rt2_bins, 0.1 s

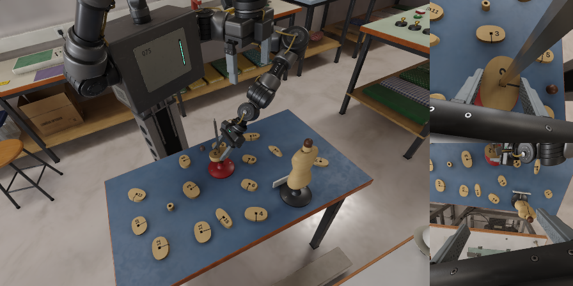R 527 0 534, 0 0 -100, 0 100 0, 110. L 363 0 108, -23 -65 -73, -94 34 0, 58. Base. Camera 861 -409 809, -56 44 -71, 70 71 -11

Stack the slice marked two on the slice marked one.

0 128 128 128 128 128 128 0 128 128 128 128 128 128 90 128 128 128
